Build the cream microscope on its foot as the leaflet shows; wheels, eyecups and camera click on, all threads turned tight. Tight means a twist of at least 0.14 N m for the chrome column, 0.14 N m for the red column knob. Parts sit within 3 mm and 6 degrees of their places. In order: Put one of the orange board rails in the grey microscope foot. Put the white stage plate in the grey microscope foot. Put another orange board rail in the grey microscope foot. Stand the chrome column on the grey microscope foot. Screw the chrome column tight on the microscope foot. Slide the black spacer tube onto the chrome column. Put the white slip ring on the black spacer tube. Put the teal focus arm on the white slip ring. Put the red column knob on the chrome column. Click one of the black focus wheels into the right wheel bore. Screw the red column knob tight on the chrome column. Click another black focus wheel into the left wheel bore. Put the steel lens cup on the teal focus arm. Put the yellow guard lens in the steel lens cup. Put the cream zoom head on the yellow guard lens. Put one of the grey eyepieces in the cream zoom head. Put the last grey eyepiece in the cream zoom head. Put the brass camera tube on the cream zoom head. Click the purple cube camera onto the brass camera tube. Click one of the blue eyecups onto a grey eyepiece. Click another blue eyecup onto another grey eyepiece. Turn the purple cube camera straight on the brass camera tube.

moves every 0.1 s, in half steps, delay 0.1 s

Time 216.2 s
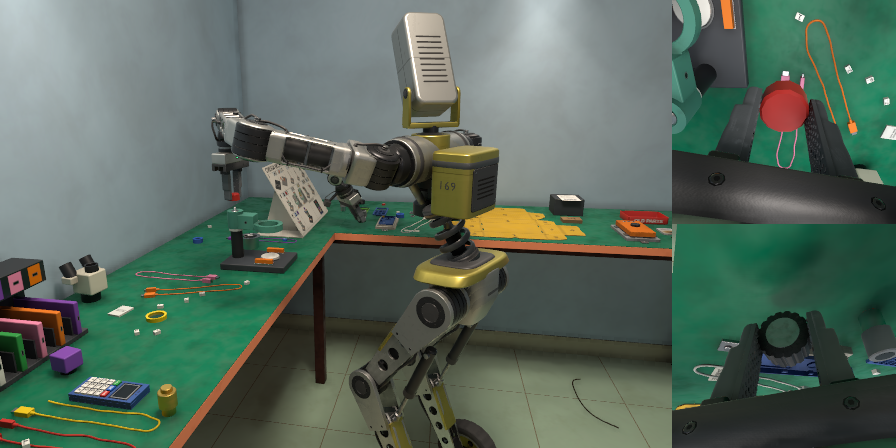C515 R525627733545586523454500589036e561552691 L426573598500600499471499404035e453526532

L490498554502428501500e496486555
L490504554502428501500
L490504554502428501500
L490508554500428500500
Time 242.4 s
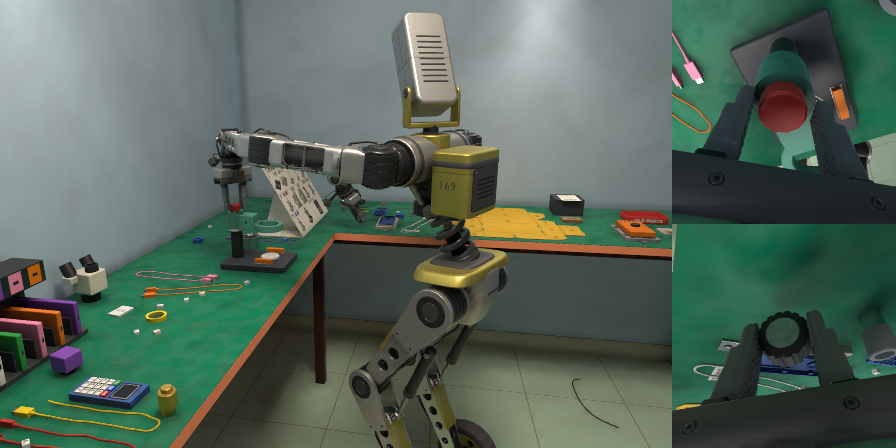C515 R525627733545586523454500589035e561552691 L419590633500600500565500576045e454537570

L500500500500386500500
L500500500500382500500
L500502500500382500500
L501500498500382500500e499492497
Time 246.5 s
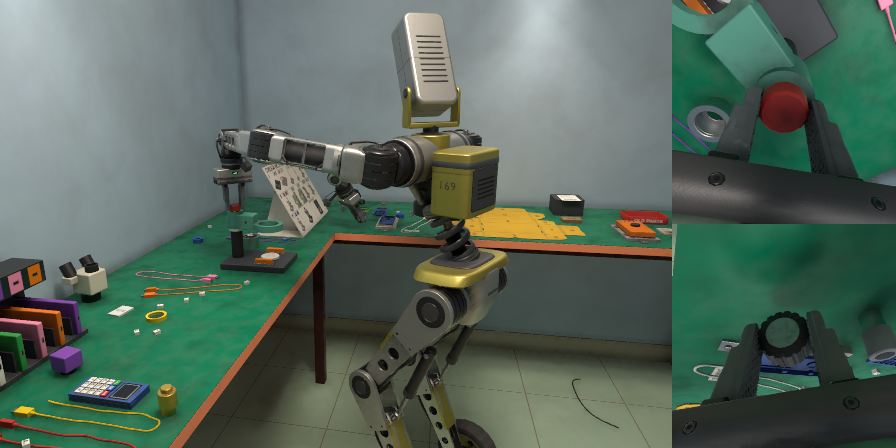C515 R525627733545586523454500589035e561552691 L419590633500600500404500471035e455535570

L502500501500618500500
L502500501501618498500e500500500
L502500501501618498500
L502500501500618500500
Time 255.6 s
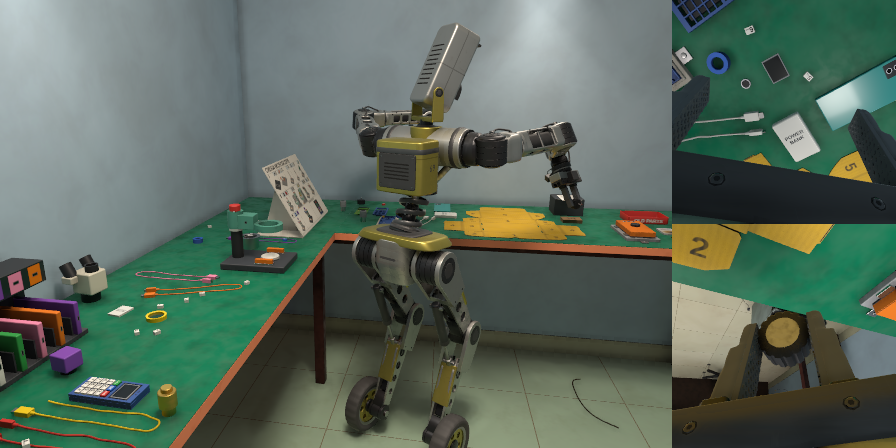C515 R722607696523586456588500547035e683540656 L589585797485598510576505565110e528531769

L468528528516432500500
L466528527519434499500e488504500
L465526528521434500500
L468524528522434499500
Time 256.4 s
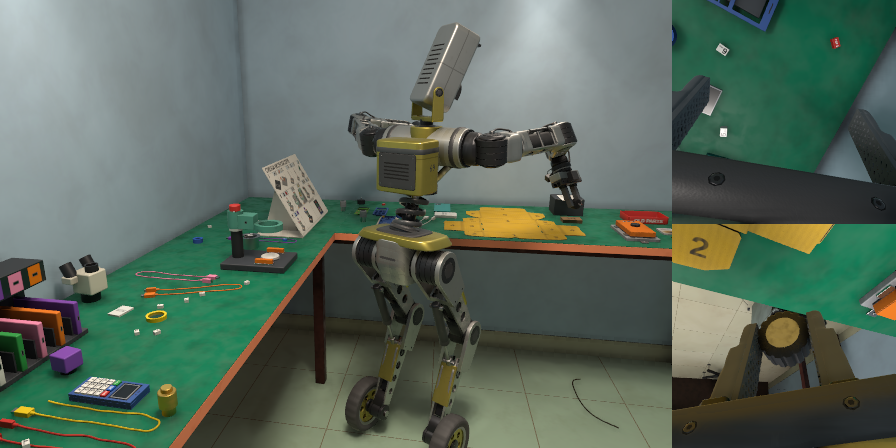C515 R722607696523586456588500547035e683540656 L574597809472594518486478596110e525536769

L468526528526436494500
L468526528526436494500
L468528528528436495500
L470526529529436494500
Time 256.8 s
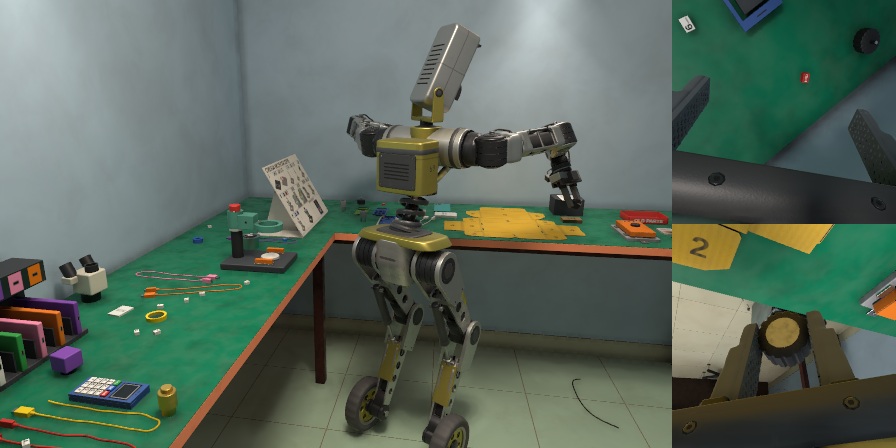C515 R722607696524586456588500547035e683540656 L567602815466591522443462573110e524538769

L468526528530438492500
L467526529533438491500e497510501
L467526529533438491500e500506500
L468526528533440491500
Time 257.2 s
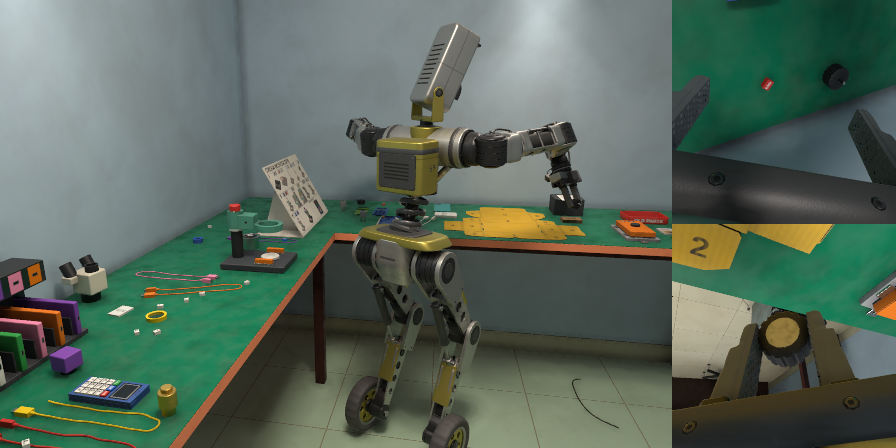C515 R722607696523586456588500547035e683540656 L560608822460588525416454529110e524541769

L466528527536440490500
L468526528537440489500
L468526528537442489500
L470526529537442489500
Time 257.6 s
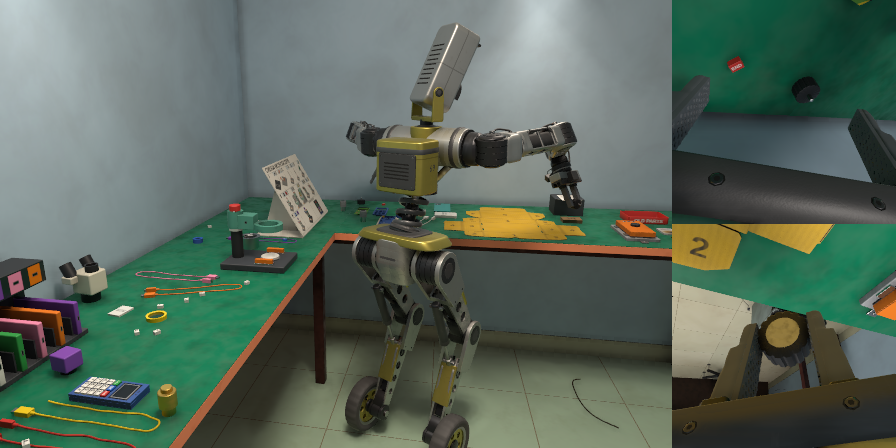C515 R722607696523586456588500547035e683540656 L553614827454584529411459478110e524545770

L468526528538442487500
L468526528539444488500
L469526526540446486500
L472524525538450487500e511516502
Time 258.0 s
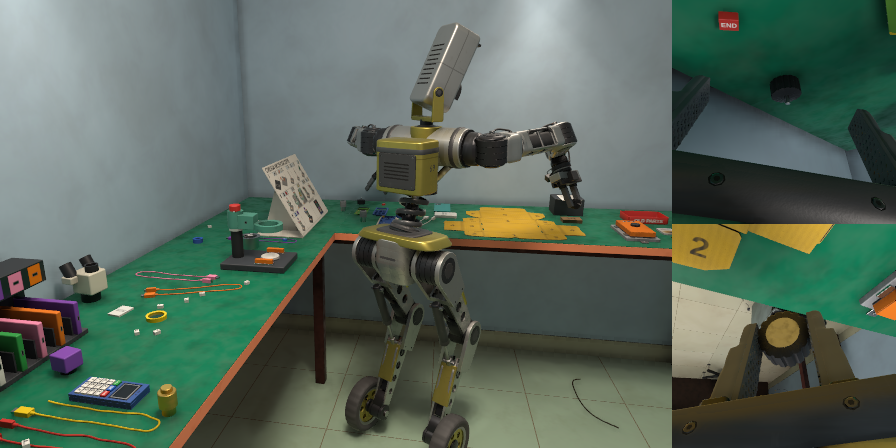C515 R722607696523586456588500547035e683540656 L546620833449580532427480434110e525550770

L477518519531462490500e509508501
L486512513522474494500
L491508508515482495500
L493506508510486494500
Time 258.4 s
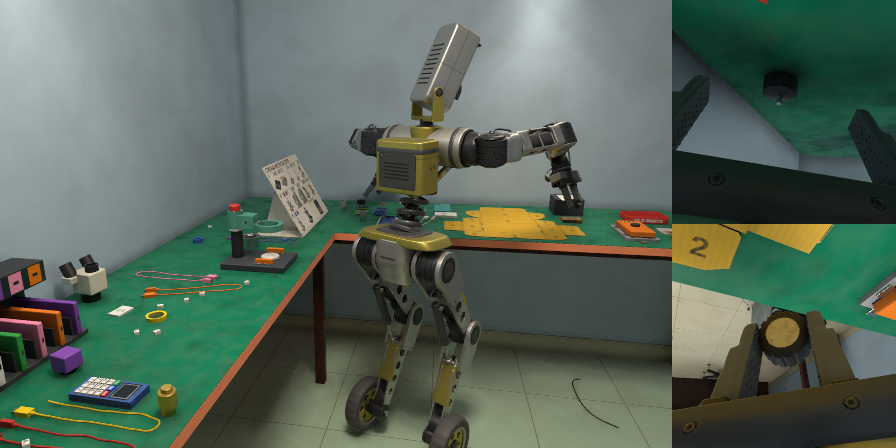C515 R722607696523586456588500547035e683540656 L542623837446577534444497417110e527551770

L495504504
hold
L500500500502500501500
hold
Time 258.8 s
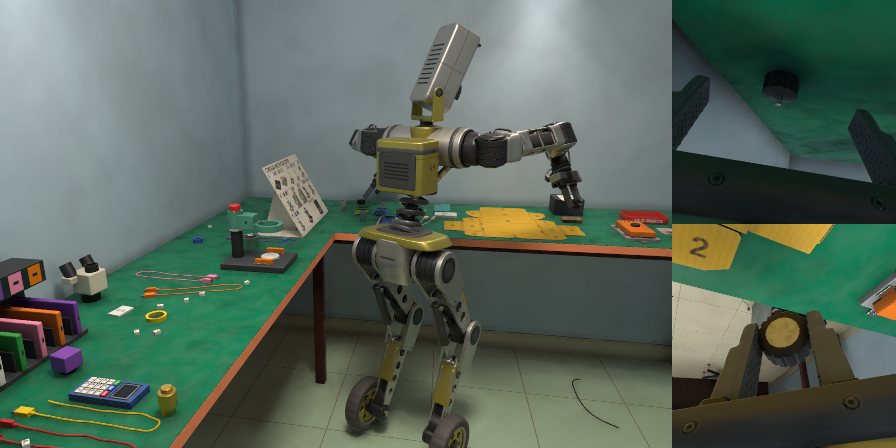C515 R722607696523586456588500547035e683540656 L542623837446577534447500415110e527552770

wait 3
L498500499
hold
L498500499
hold
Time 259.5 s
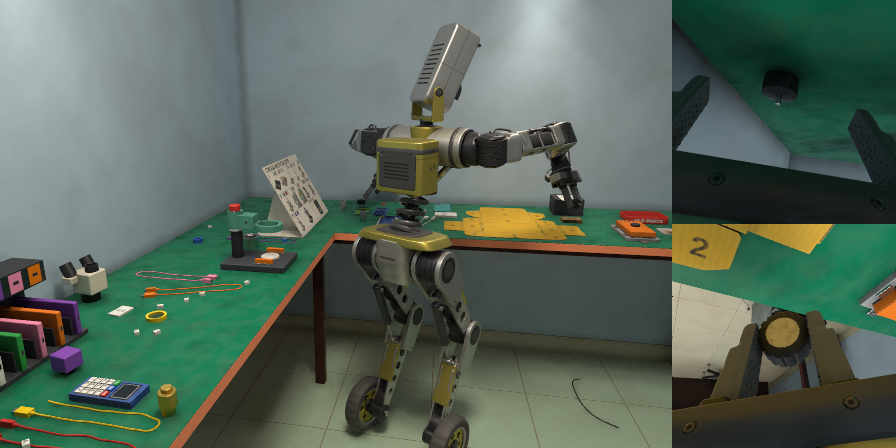C515 R722607696523586456588500547035e682540656 L542623837445576535446500416110e527552770

hold
L474498517498500499460
L449498533498500499460
L442508536500500500460
L455520530500500500484
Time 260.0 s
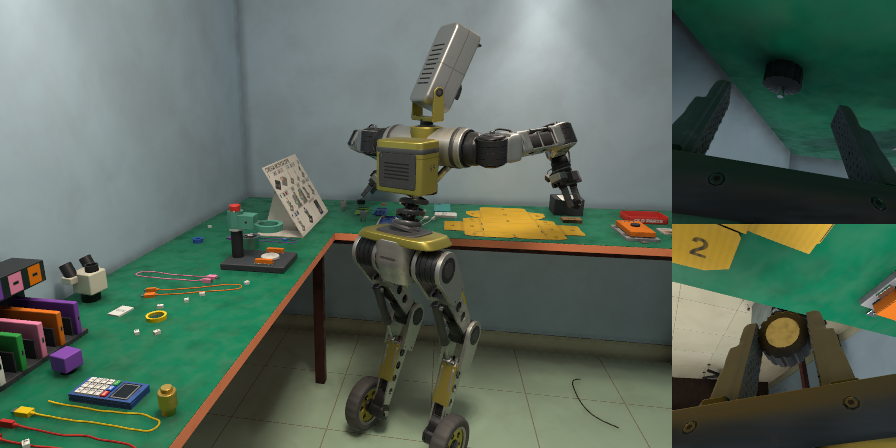C515 R722607696524586456588500547035e682540656 L535623841446577534447500415069e525553769

L476534518
L492542507
L499536502
L502526501
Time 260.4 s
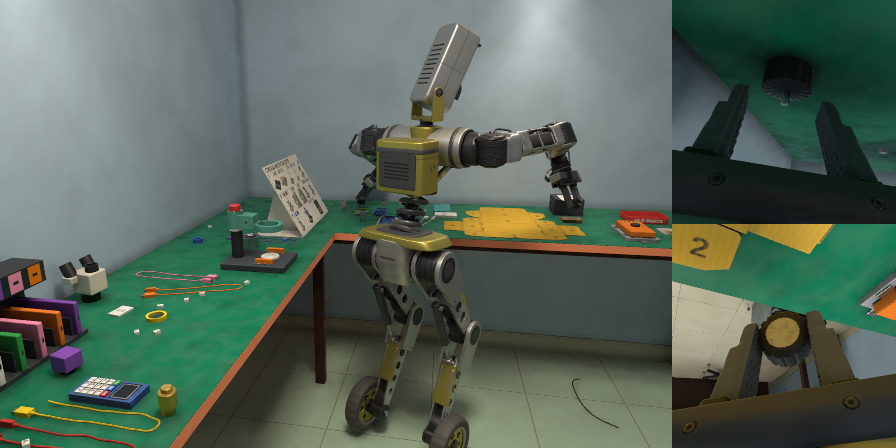C515 R722607696523586456588500547035e683540656 L530631845446577534447499415054e528558769

hold
L501504498
hold
L500500500500500500460
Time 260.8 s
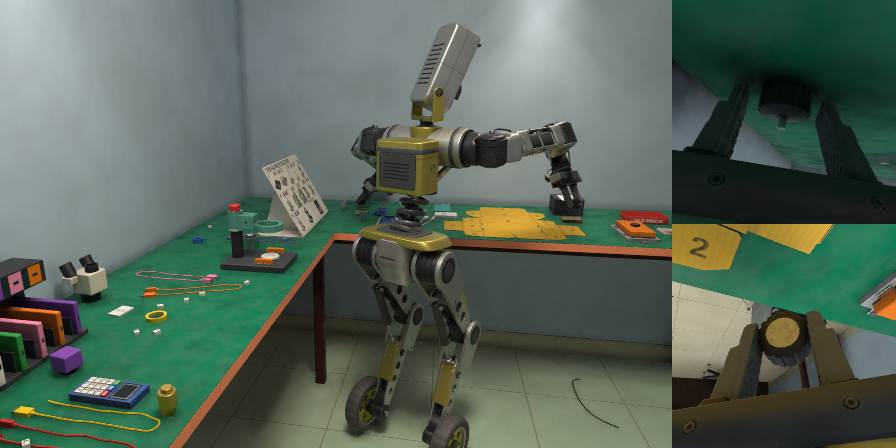C515 R722607696523586456588500547035e683540656 L530633844446577534447500415054e529559769

L500500500500500500460
L500500500500500500461
hold
hold
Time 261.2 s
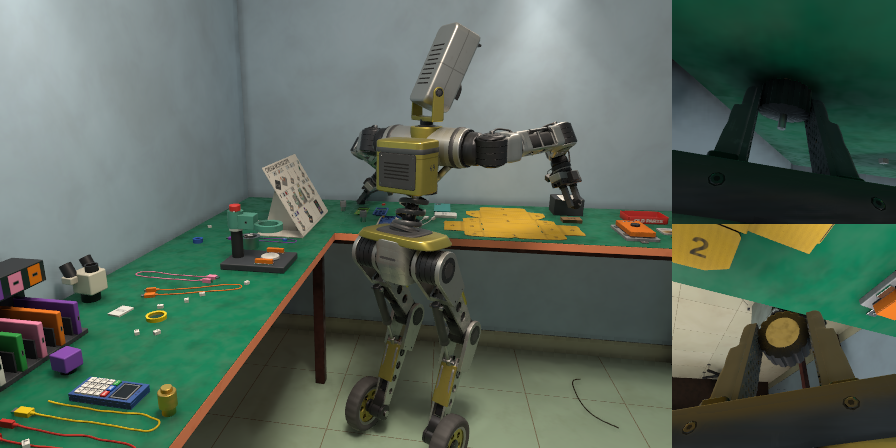C515 R722607696523586456588500547035e683540656 L530633845446577534447500415035e529559769

hold
L507470488494502499500
L517440471484504495500e465450505
L531432442466506487500
L544442412450510483500
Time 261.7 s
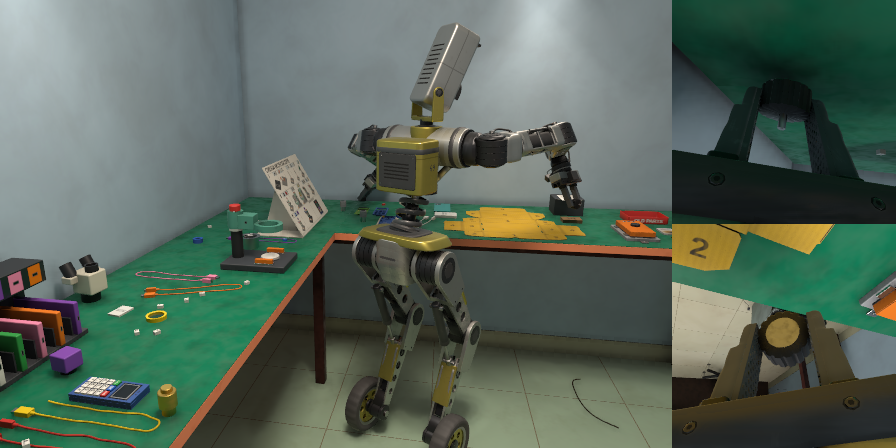C515 R722607696523586456588500547035e682540656 L532625840448581529445494417035e522552769

L554452395443512479500
L559458391442514476500
L561468387444514472500e477486496
L562480385444516470500e483490497
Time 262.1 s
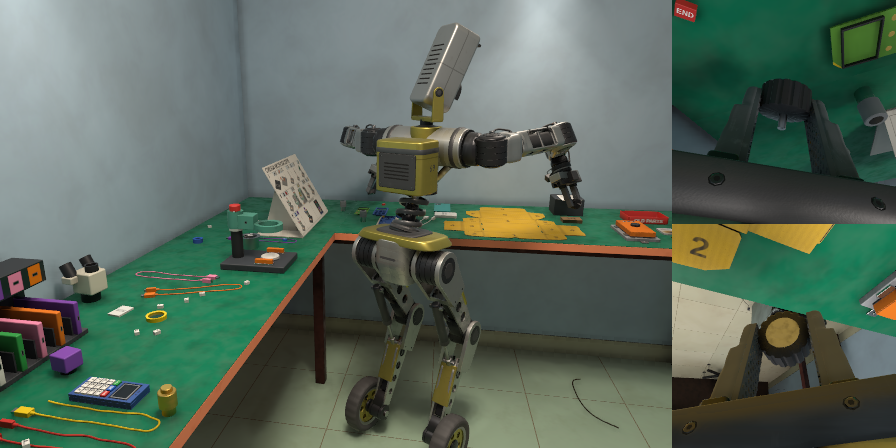C515 R722607696523586456588500547035e682540656 L544615818465593498434474430035e515547768

L563490384446516466500
L564498382448516463500
L564508385450516459500
L563518386452514456500
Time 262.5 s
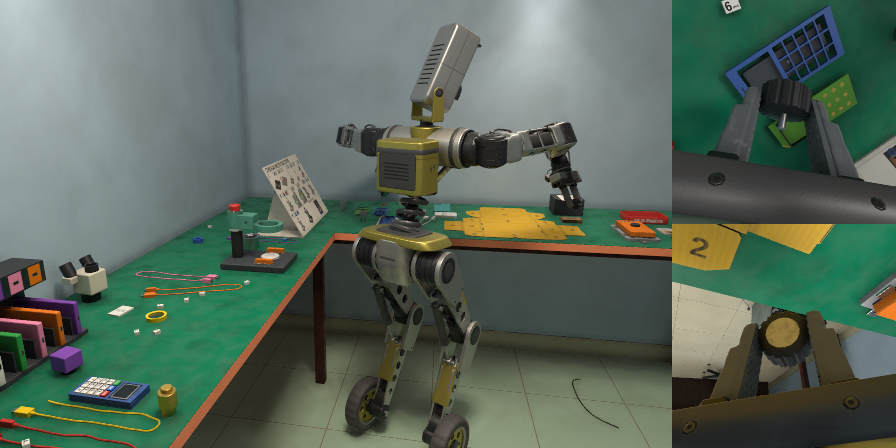C515 R722607696523586456588500547035e683540656 L558614794486593465419469450035e511548767

L563530391454512455500
L561540394458512453500e492534493
L557546401461510452500e499536495
L550548413464506454500e503540495
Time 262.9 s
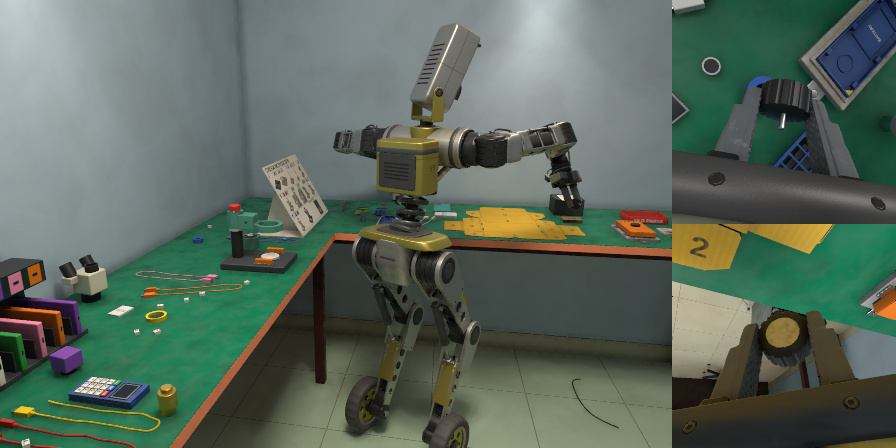C515 R722607696523586456588500547035e682539656 L571620771510578438407485467035e510555765

L535548439477502468500e506536497
L519544467489500482500
L508534486495500493500
L502522497
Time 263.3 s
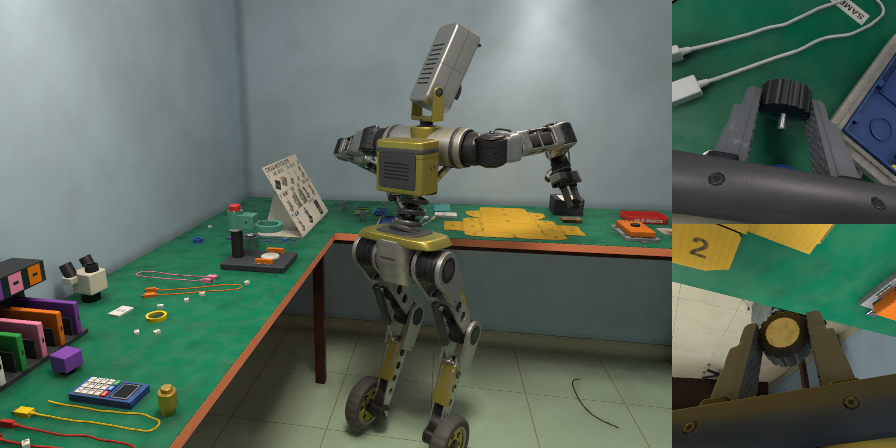C515 R722607696523586456588500547035e682540656 L577630760523564427405500470035e511562765

L500510500
L500504500502500501514
hold
hold
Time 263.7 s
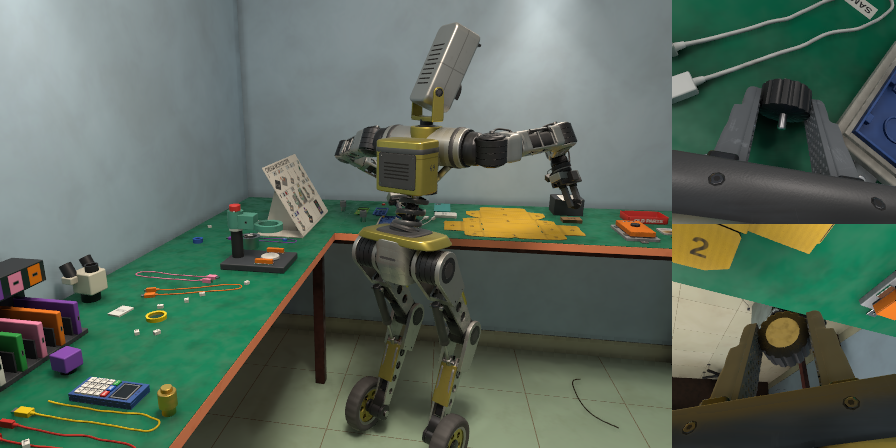C515 R722607696523586456588500547035e683540656 L577632760523564427405500470049e512562765

hold
L500500500502500501500
L500502500519500507500
L499504497541502512500
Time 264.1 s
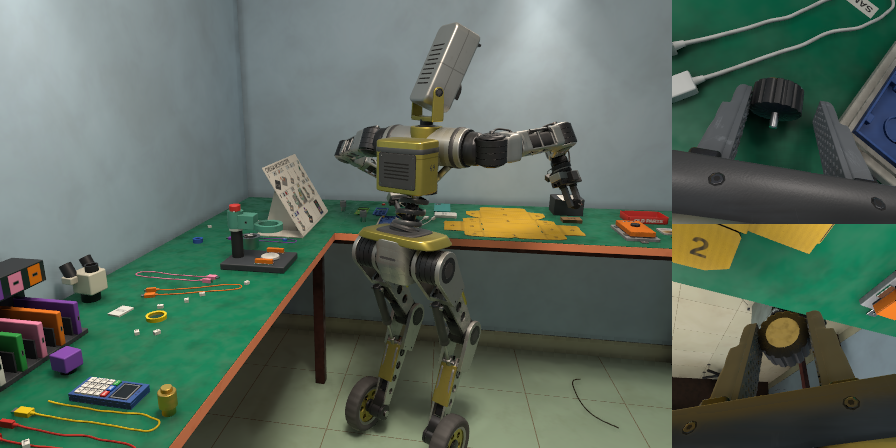C515 R722607696523586456588500547035e683540656 L577632760523566428405500470049e511561765

L499504497557502517500
L500504500564500521500
L502504501569500521500
L502504501569500521500
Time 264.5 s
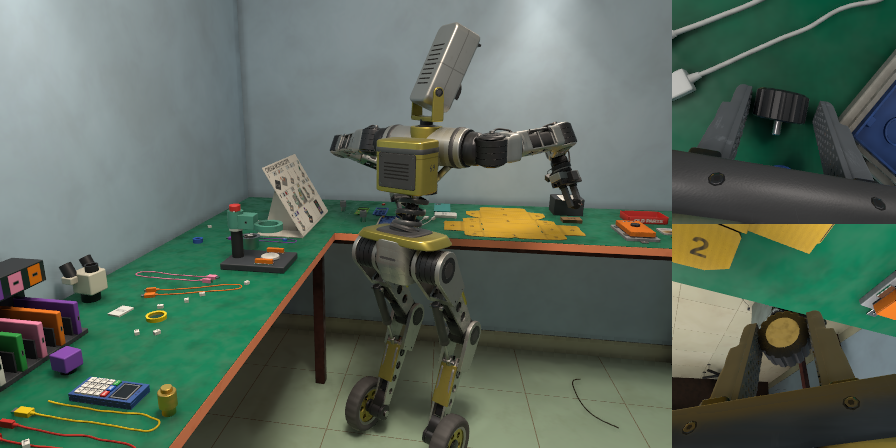C515 R722607696523586456588500547035e682540656 L577633760511592463405499470049e506555764

L499502502569500521500
L498502503569500521500e548496516
L500500504569498521500
L501498505565498519500
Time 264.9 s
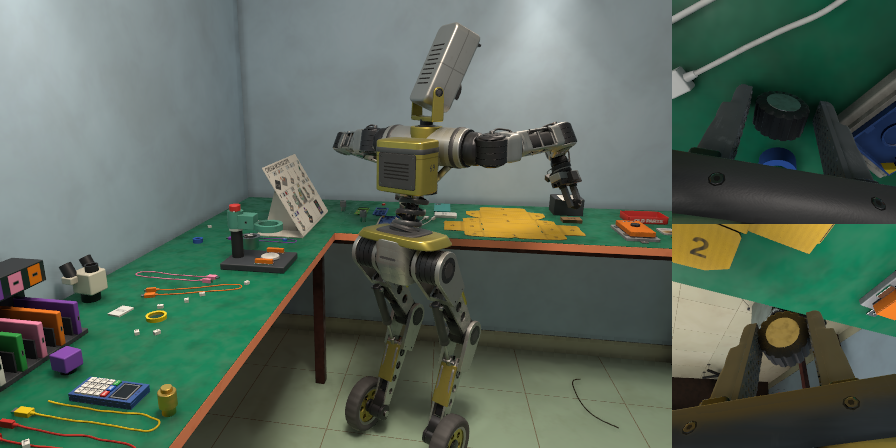C515 R722607696524586456588500547035e682540656 L577634759495599512404499471049e516554768

L502498504555500516500
L502498501542500511500
L500498500522500506500
L500498500506500501460
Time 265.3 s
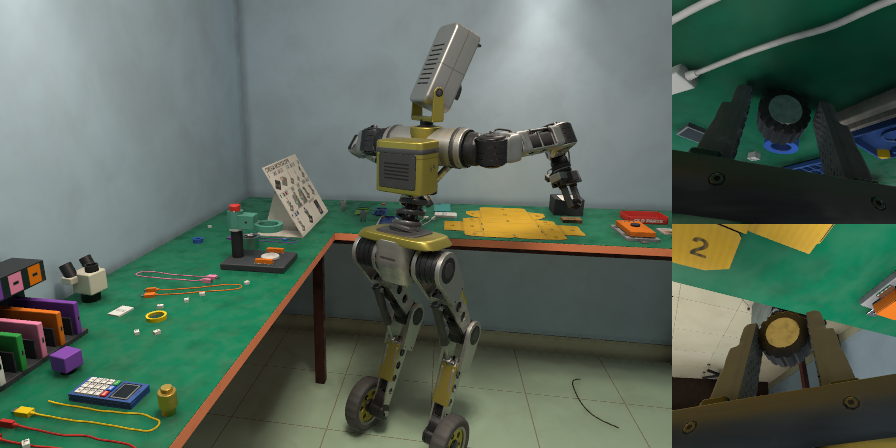C515 R722607696523586456588500547035e683540656 L578633760485587547405500470049e529558769

L500500500500500500460
L500500500500500500462
hold
hold
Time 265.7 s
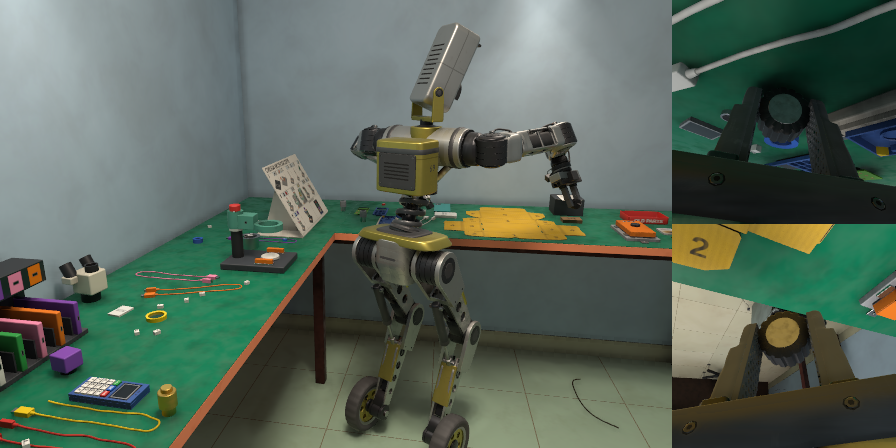C515 R722607696523586456588500547035e683540656 L577633760485587548405500470035e529558769

hold
R493470492 L500466500
R487440486 L500430500e488462505
R482414478 L500402500e484452504
R479404476 L499394502e485446503
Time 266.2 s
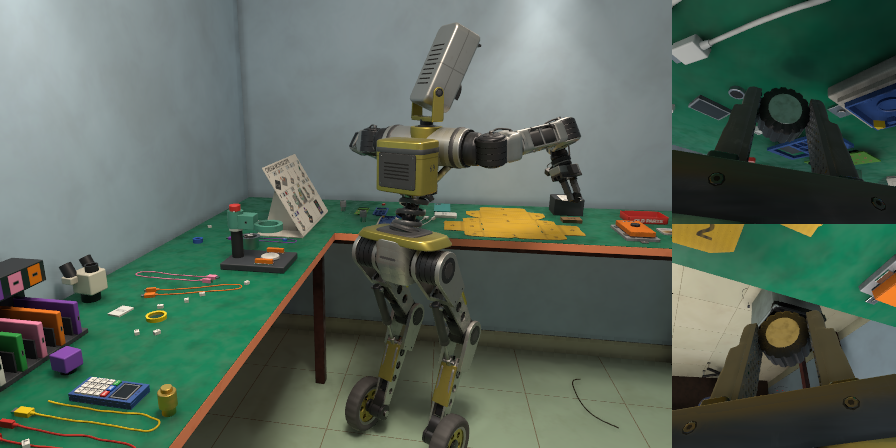C515 R720596693524587456588500547035e684533651 L578620760486587548405501470035e526552770

R477398475 L500390500
R477396475 L500388500
R477398475e493446468 L500390500e491440499
R479406476e491448472 L499390502e492418491
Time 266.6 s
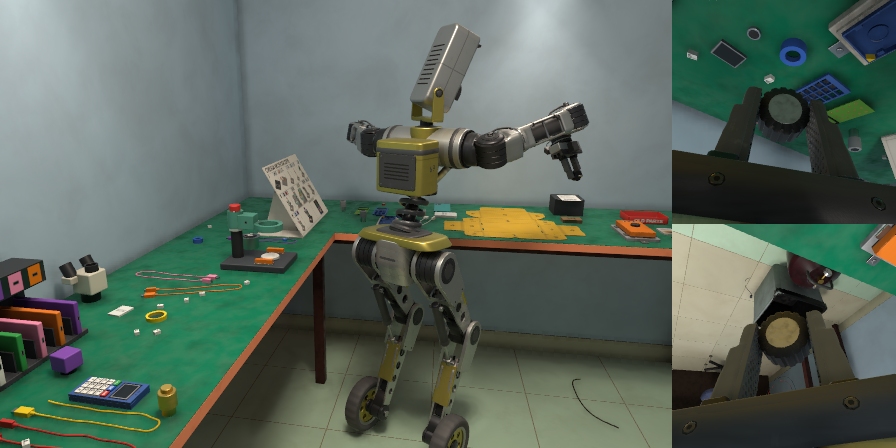C515 R715574688524587456588500547035e684521642 L577596760485587548405500470035e523540769

R483426481e488456481 L500392500e493406484
R489448487e486464488 L500398500e490410478
R495474493e491478495 L500420500e490428478
L500446500e492450482
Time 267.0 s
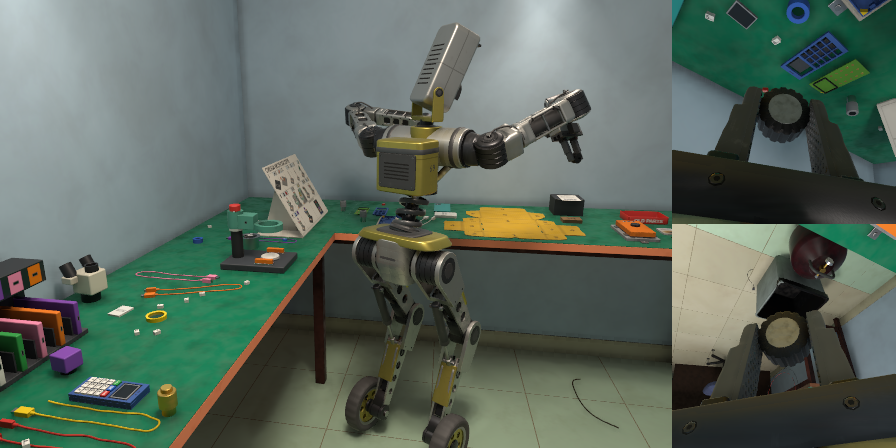C515 R712562685523587456588500547035e682514639 L577575760485587548405500470035e521522765

R500500500 L502472501e497474489
hold
hold
hold
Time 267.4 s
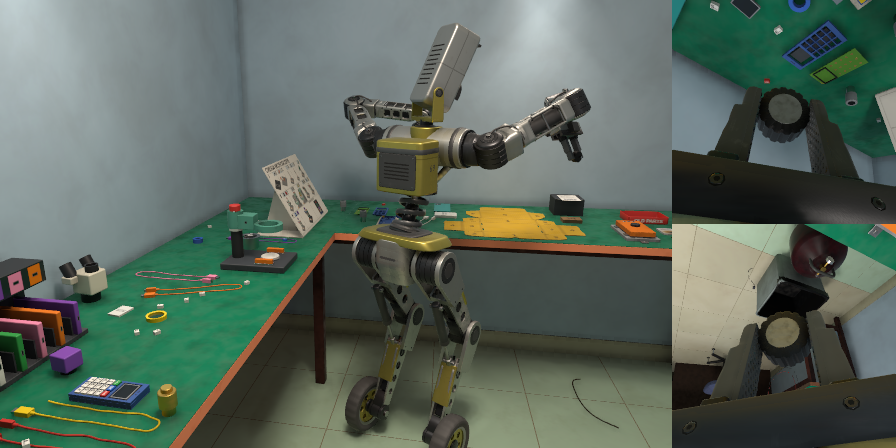C515 R712562685523587456588500547035e682514639 L577572760485587548405500470035e520518764

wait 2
B497500503
B490500512
B480500525
R497498501 B469499538
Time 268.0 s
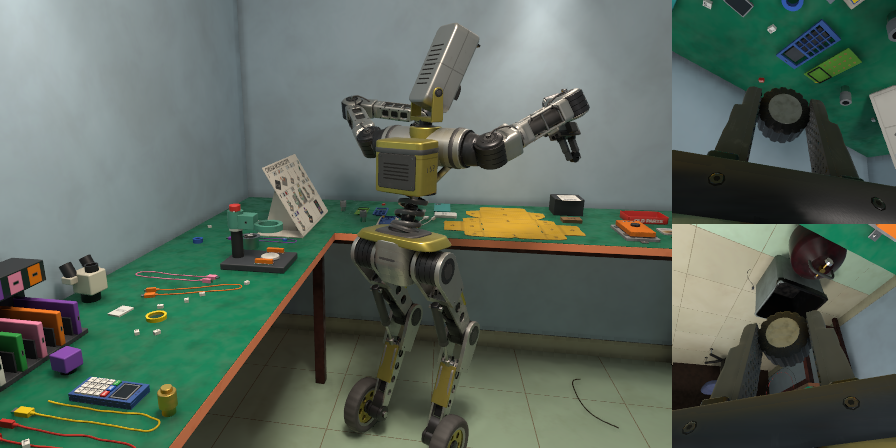C515 R708562687525587456587500550035e679514640 L571572757483587547406500467035e514519759

R496498502 L494500499 B460498549
B452497559
B446497567
R498498499 B441496573
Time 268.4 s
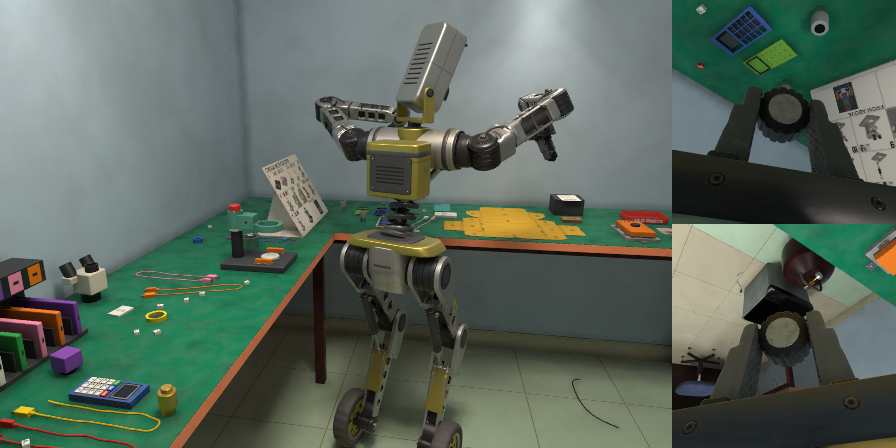C515 R687562695532586461577500564035e667514644 L540572741476587543413500451035e483519733

B439496575
R500500500 B439496576
L500498500 B441496574
L500498500499498502500 B444496571
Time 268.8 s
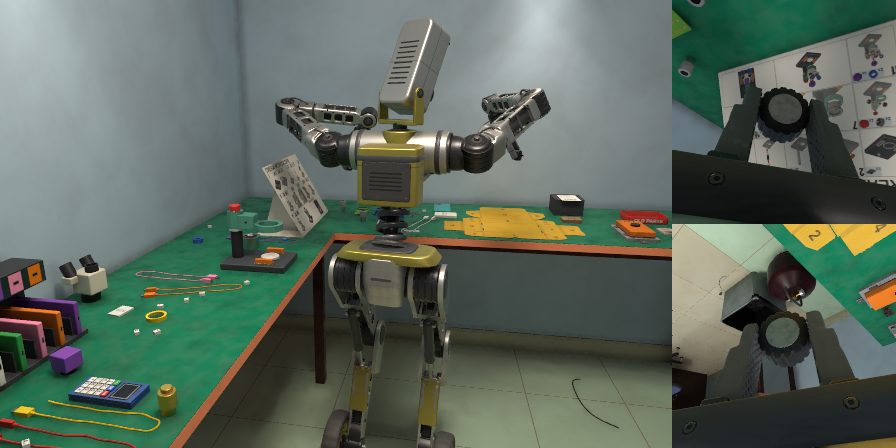C515 R658562700540586469561500580035e650514646 L505572711467587537426500433035e451519690

B448496564
B455497555
R503500499 L502502501500500500500 B464498545
L502502504 B474499533
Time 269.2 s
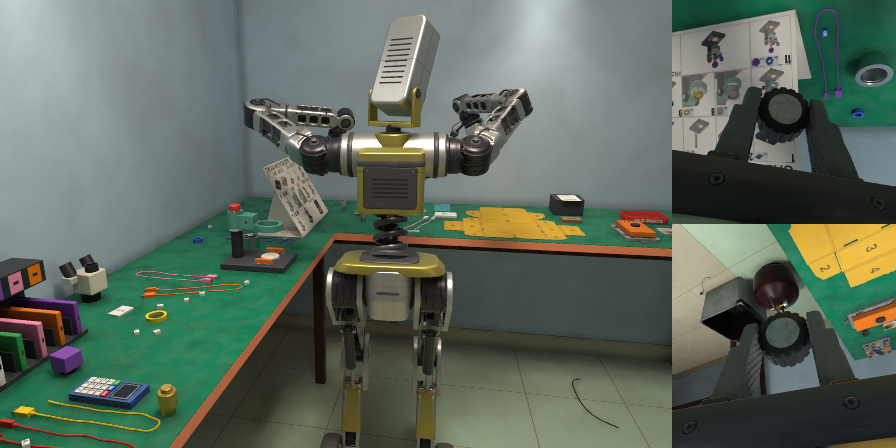C515 R637562698545586477546500589035e638514644 L484572683460587530439500421035e435519654

B484500520
R502502501 L503500502 B494500509
R503502499 L503500502 B500500506
B503500512
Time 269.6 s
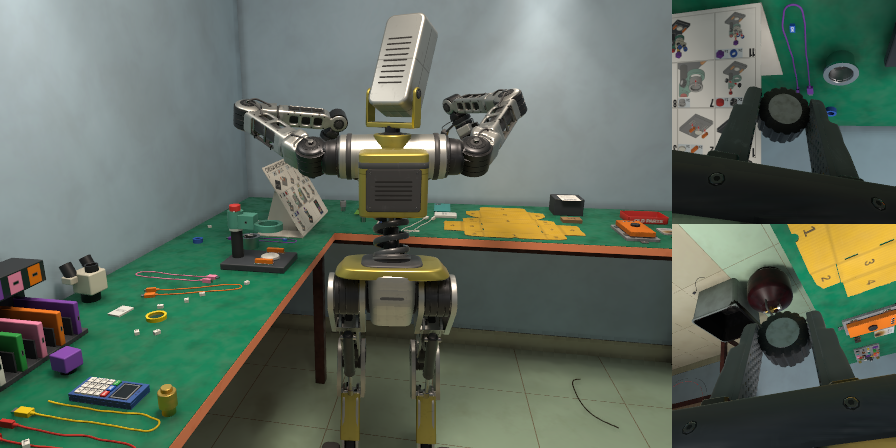C515 R632562698545587479542500591035e635514643 L480572677459587529442500418035e432519646

B503500521
R497498501 B503500531
L498500499 B503501539
R499500502 B504501546
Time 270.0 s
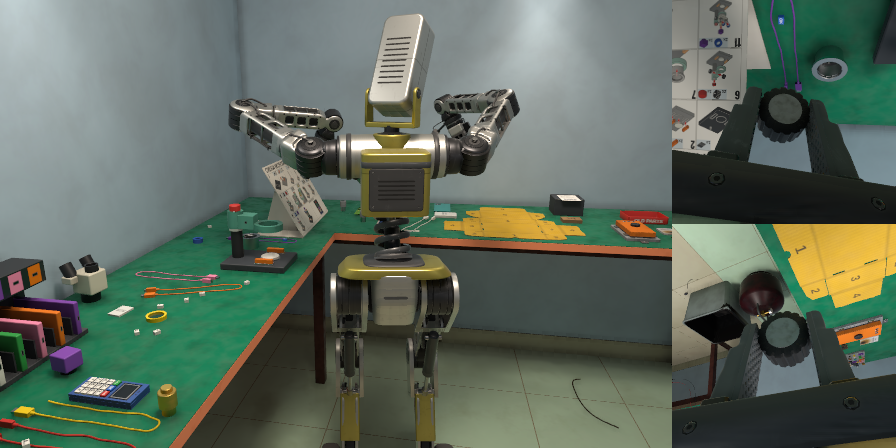C515 R622562707547587483535500594035e630514653 L472572673457587525450500414035e427519638

B505500553
L498500499 B506500560
R499500502 B507500566
R497500501 B508501571
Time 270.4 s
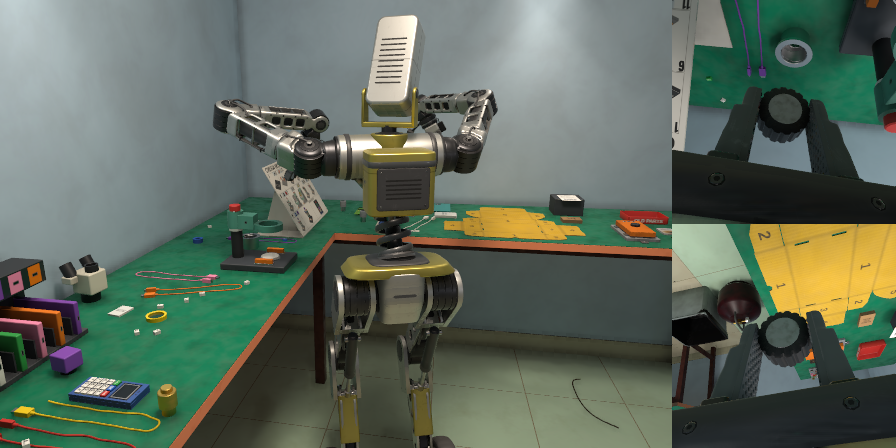C515 R599562723549587491518500598035e616514671 L457572662453587517466500406035e419519620

B508501575
B509501578
B509500581
B509500582
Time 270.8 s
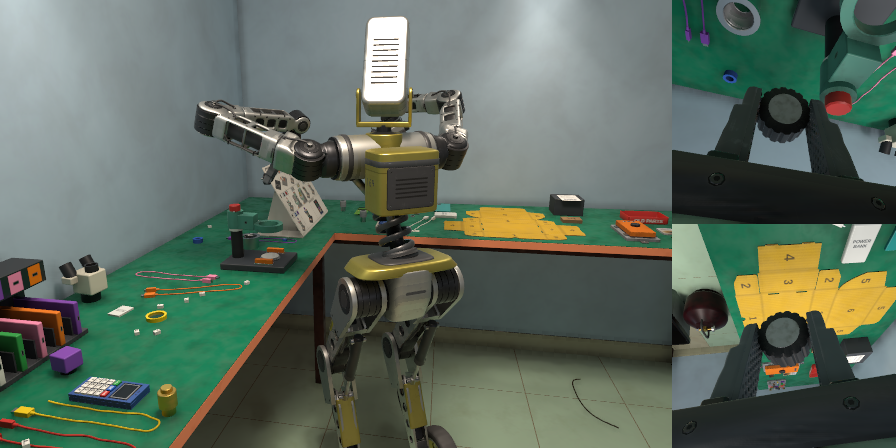C515 R564562737550586503494500600035e593514690 L440572645450587506488500401035e413519595

B509501583
B509501583
R498500499 B508501582
B508501579
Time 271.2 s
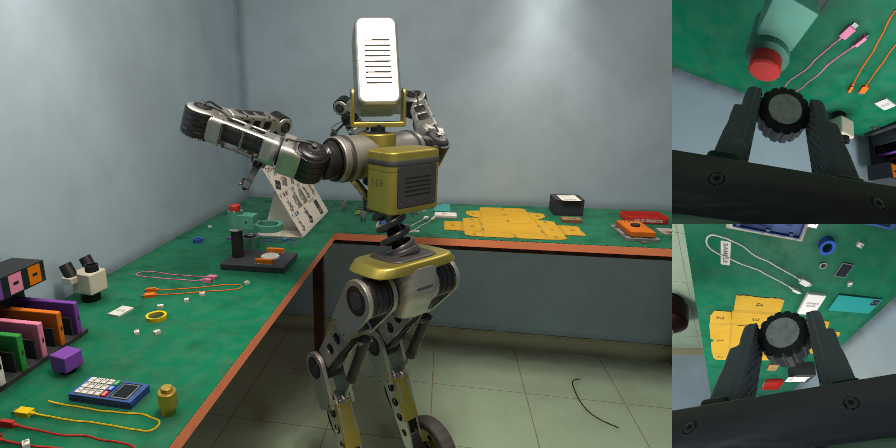C515 R525562742548586515470500595035e564514704 L427572623451587493513500401035e414519568

B508500576
B508500572
B507500567
B507501561
